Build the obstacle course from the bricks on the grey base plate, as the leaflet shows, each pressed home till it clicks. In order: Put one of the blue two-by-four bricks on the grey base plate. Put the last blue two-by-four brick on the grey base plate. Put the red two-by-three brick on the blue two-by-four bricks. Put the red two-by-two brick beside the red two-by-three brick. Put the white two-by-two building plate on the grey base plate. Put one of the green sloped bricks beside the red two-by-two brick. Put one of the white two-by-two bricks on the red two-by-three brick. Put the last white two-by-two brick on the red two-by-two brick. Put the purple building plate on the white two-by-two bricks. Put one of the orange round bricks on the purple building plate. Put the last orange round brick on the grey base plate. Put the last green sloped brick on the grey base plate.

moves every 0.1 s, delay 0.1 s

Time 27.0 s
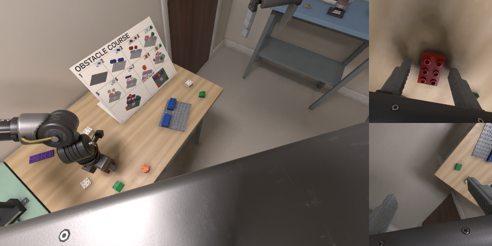C562 R560577371500600500404500473110e604503328 L420670290499600500594501465058e367572283

L500501500
hold
L501500500500500500460
L500500500500500500460
L500500500500500500460
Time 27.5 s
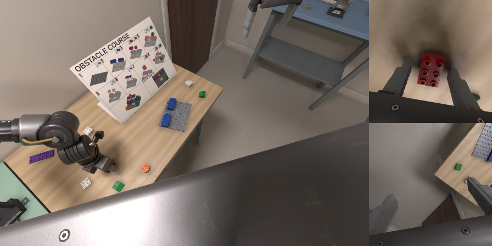C562 R560577371500600500404500473110e604503328 L420670290499600500594501465041e367572283

L500500500500500500460
hold
hold
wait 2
L501488501500499500500
L505477505
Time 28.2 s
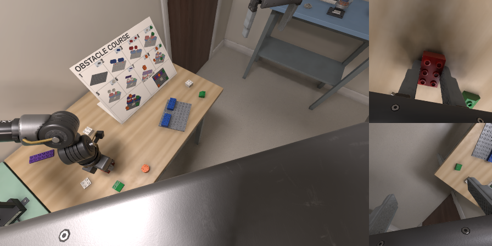C562 R560577371500600500404500473110e604503329 L421667291500600500594500466030e367571283

L518474517500499500500
L532480530500498500500e530483535
L540486539
L543490542499498500500
L544492541500497500500
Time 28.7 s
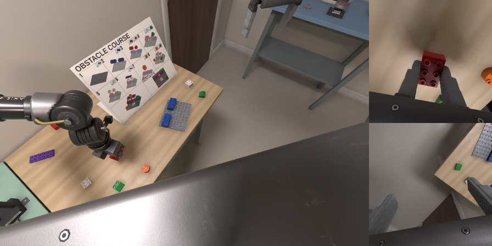C562 R560577370500600500404500473110e604503328 L437659307500600499595500469030e381564298

L543493540
L542493540501497499500
L542493541
L543493542500497500500
L544494541
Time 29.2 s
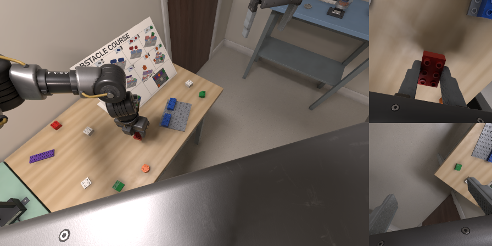C562 R560577371500600500404500473110e604503329 L459656327500600499596500473030e404563310

L544495541501497500500
L543498540
L539503538501498499500
L533510532501498500500
L520516519501498500500
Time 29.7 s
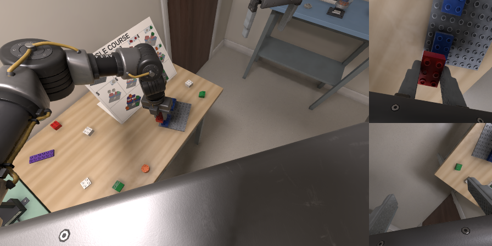C562 R560577371500600500404500473110e604503329 L477656344500600499597500476030e430563316

L507519507
L499514501
hold
hold
hold
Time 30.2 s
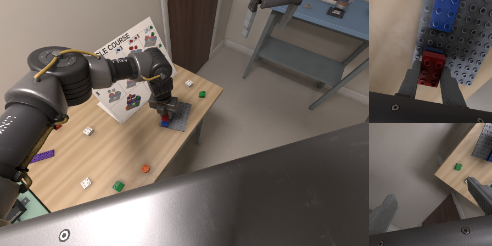C562 R560577371500600500404500473110e604503329 L479662346500600500597500477030e434567315

hold
L500501500
L500502500500501500500
L500503499
L500504499
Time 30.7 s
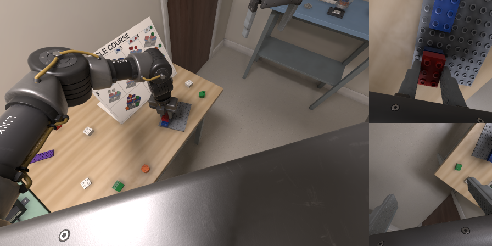C562 R560577371500600500404500473110e604503328 L479663346500600500597500476030e434567315

hold
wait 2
L500503499
L500505499499500500500
L500508499
L500510499
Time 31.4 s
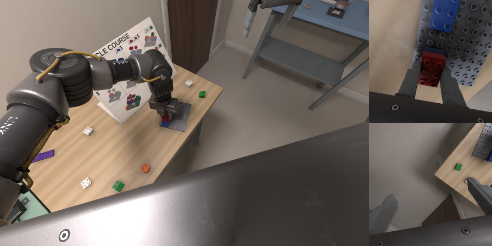C562 R560577371500600500404500473110e604503329 L479663347500600500597500476030e435568315

L500511499
L500511499499500500500
L500512499
hold
hold
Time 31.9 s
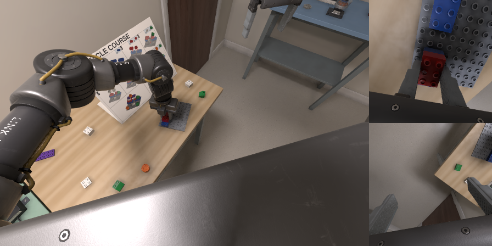C562 R560577371500600500404500473110e604503330 L479664347500600500597500476030e435568316

L500506499
L500500499500500499516
L500499499
L500499500
hold
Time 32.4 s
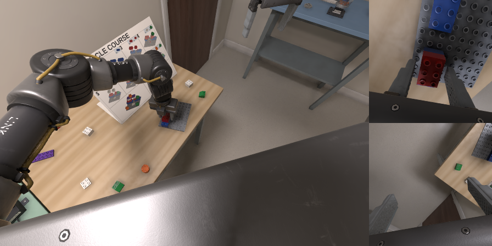C562 R560577370500600500404500473110e604503328 L479664346500600500597500476046e434568314

L500497499
L500487499e499488503
L497477499500499501500
L482474493501495502500
L466477485502490502503e459483499
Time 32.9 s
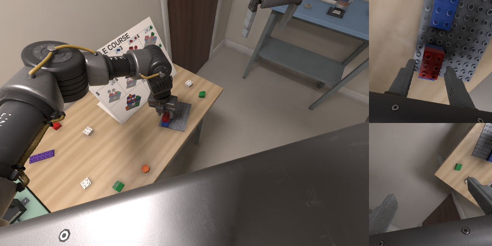C562 R560577370500600500404500473110e603503328 L475655344499600501598502481046e430562315

L453485479503487503500e452485496
L448492476503486503505e454481494
L446498475503486503500e455486491
L446500476503486503500e452491487
L448502476503487503500
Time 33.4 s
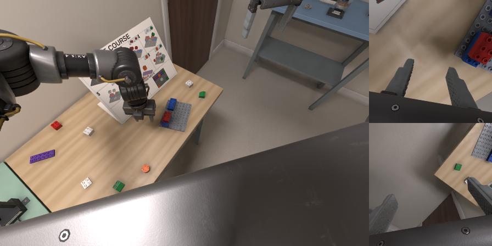C562 R560577371500600500404500473110e604503329 L452653334494600506600506502051e406556312

L447501477504487503504
L445501478504487503500
L443501480504486503500
L443502484504486503500
L443502489505486503503e460497473
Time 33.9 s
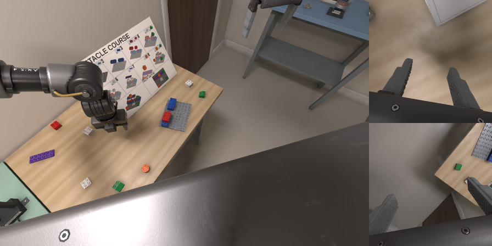C562 R560577371500600500404500473110e604503329 L424653324487599511596510526055e383555301

L443502495505486503500e462496472
L442501499505487502500e463496469
L441501504505486502500
L440501508505486502500
L442501513506487502500
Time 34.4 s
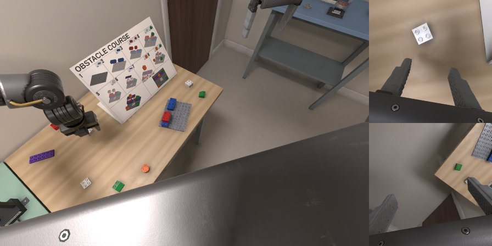C562 R560577371500600500404500473110e604503329 L395654324480597515586510549058e366554286

L444502516506487502500
L445501518506487502500
L445501518507487501500e487500482
L443501517507487501500
L444502517507487501500
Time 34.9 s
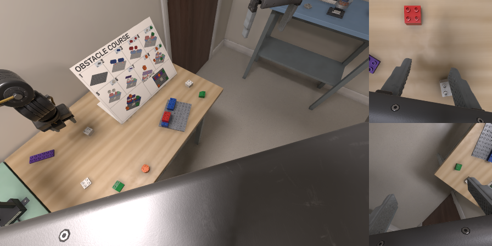C562 R560577371500600500404500473110e604503328 L367655332474594520573506568058e358555275

L449505516507488501500
L455507515506489501500
L470511510505492501500
L486514505503495501500
L497510501502498501500
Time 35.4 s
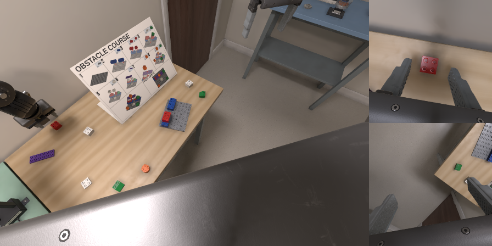C562 R560577371500600500404500473110e604503328 L348659338469592523560500580058e357559273

L500504501
hold
hold
hold
L501508500
L502516500499500500500
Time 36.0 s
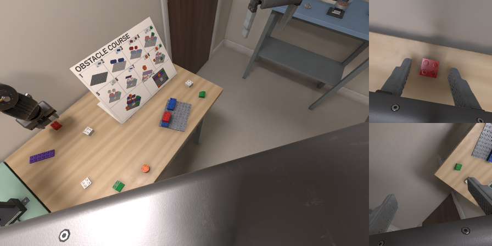C562 R560577371500600500404500473110e604503329 L348660339469592524560499580058e357561273

L502520500
L501518501
L500514500
L500508500
L500504499
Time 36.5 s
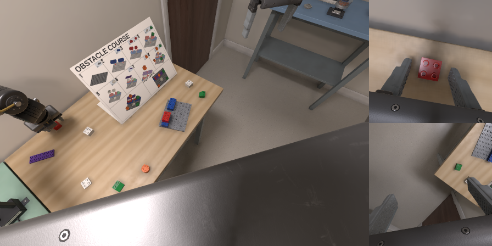C562 R560577371500600500404500473110e604503328 L348669339469592523560500580058e360566275

hold
hold
L500500500500500500460
L500500500500500500460
L500500500500500500460
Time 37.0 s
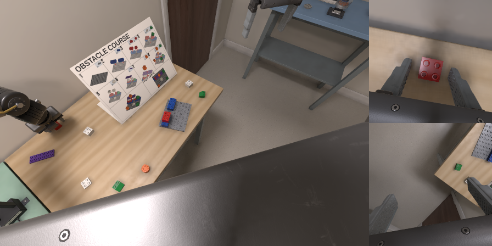C562 R560577371500600500404500473110e604503329 L348669339469592523560500580046e360566275

L500499500500500500460
hold
hold
hold
hold
L502488499500502500500e497490499
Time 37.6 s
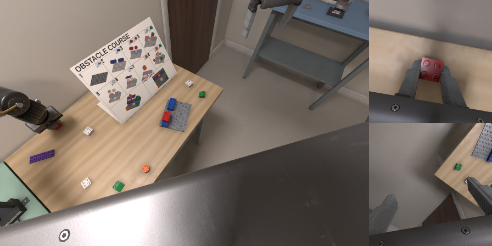C562 R560577371500600500404500473110e604503329 L348669339469592523560500580030e360566275

L508478498499504499500e494480497
L525475496499507499500e494480497
L544482492498511499500
L556488491498513499500
L560492491498513498500
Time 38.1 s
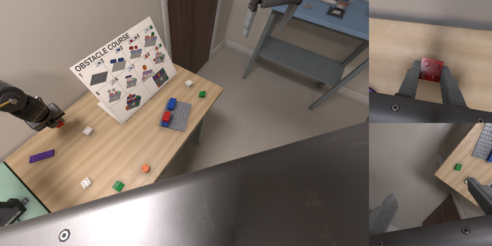C562 R560577371500600500404500473110e604503329 L363660336473593526571501571030e358558275

L561495491498513498500
L561496490498514499500
L560497490498514499500e515498520
L560497491498514499500e518499523
L561496494499514499500e522499526
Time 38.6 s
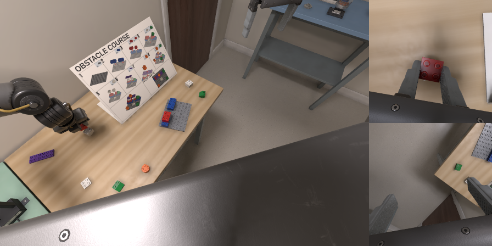C562 R560577371500600500404500473110e604503329 L393658331482594528585501552030e364558283

L561497497499513499500e525502528
L560496501500513499500e529502529
L560497505500513499500e534501531
L560496511500514499500e537502530
L559496516500514499500e541501529
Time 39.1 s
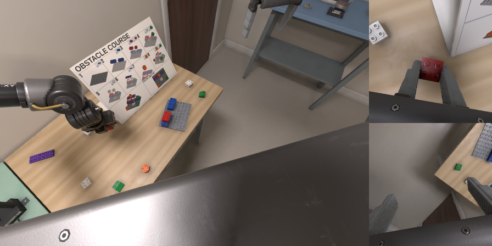C562 R560577371500600500404500473110e604503329 L424656333490594531595500531030e380559297

L557496521500514499500
L556496525501514499500
L554496528502514500500
L553497530502514500500
L552496531502513500500
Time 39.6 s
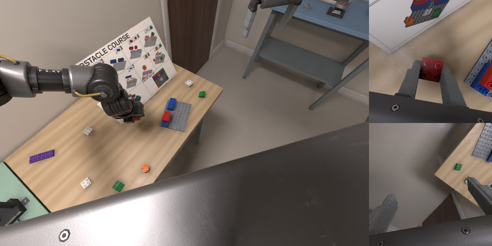C562 R560577371500600500404500473110e604503329 L451654345498594534600500507030e400560309

L552497530502513499500
L553498530503513499500e544498513
L552500530503514500500e545499511
L547504528503513500500
L540511524503511500500
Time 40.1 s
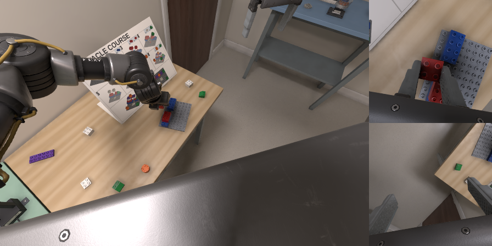C562 R560577371500600500404500473110e604503329 L477654360507593537599500484030e422560315

L523517515502507500500
L509519506
L499514500
hold
hold
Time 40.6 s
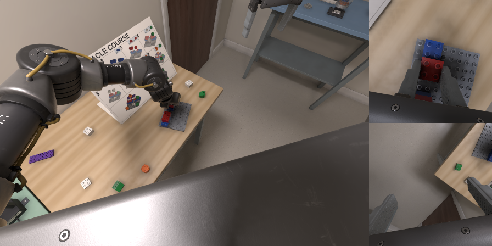C562 R560577371500600500404500473110e604503328 L483661364509592538597500478030e429566315

hold
hold
L500501500500501500500
L500502500
L500503500
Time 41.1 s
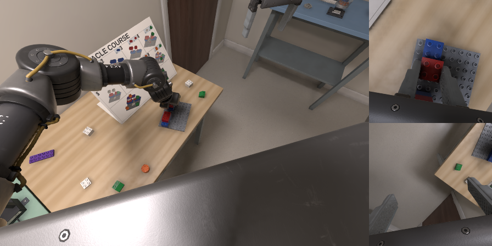C562 R560577371500600500404500473110e604503328 L483661364509592538597500477030e428566315

L500503499
L500502499
L500501499
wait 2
L500502500
L500504500
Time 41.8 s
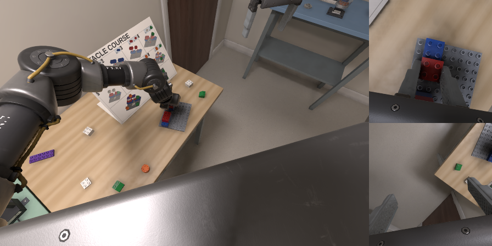C562 R560577371500600500404500473110e604503329 L483662364509592538597500477030e429567315

L500506500
L500507500
L500509500
L500508500
L500509500499500500500
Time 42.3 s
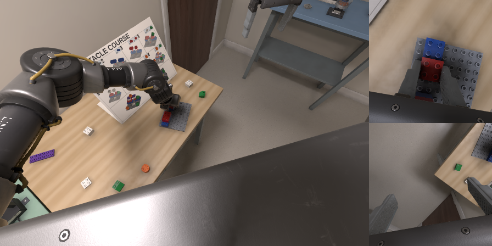C562 R560577371500600500404500473110e604503329 L483663365509592538597500477030e429568315

hold
hold
hold
L500504500
L500500500499500500516
L500499500
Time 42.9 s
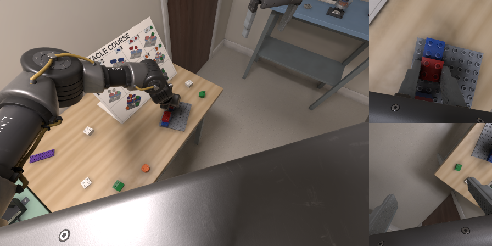C562 R560577371500600500404500473110e604503329 L483663364509592538597500477030e429567315

hold
hold
hold
hold
L500498500
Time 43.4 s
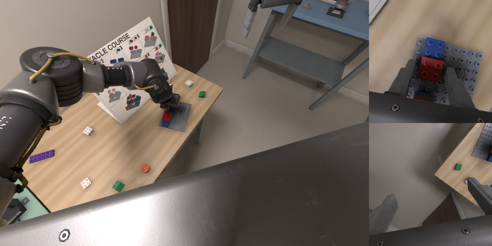C562 R560577371500600500404500473110e604503329 L483663364509592538597500477046e429567315

L500487500
L497476497500499499500
L485473484497495497503
L471479468493490495504
L463489458491488495500
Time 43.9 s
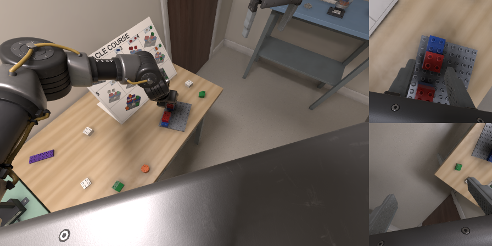C562 R560577371500600500404500473110e603503328 L478653358510593535599496483049e419561315

L459497455491487495503e452495489
L458503454490487495500
L459504453490486495500
L459505453490486496500
L458505452490486496505
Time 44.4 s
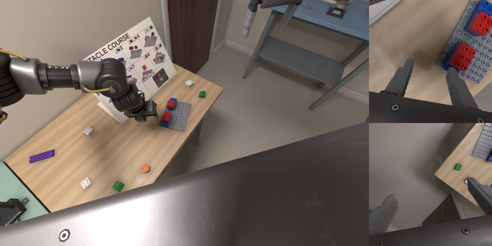C562 R560577371500600500404500473110e604503328 L458653335511597522599487508052e396561307

L458505453490486497500
L458506452490486497500
L459506453490487497500e459501470
L459506452489486497500
L459504453490486498500
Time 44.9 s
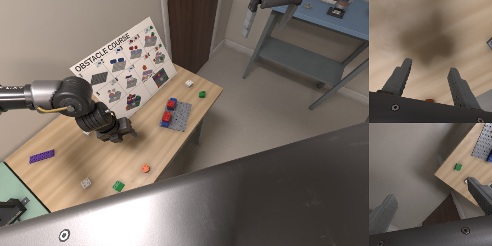C562 R560577371500600500404500473110e604503329 L436656310513599508592485536057e374562293

L459505452490486499500
L458504452490486499500
L458504453490486499500
L459505453490486499500e469496455
L459506453490486500500e472496454
